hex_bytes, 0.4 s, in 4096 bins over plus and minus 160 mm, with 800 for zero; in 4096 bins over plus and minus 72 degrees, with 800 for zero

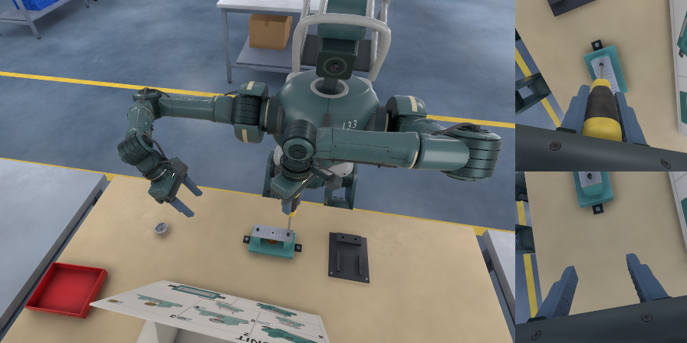R -178 642 474, 50 86 -9, -18 0 -98, 60. L 79 582 422, 1 100 0, -68 1 -74, 29. Base. Camera 790, 0 74 67, 100 1 0

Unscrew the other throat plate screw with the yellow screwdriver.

80080080080080080074280C8137FF8097FF24AFFF800800800
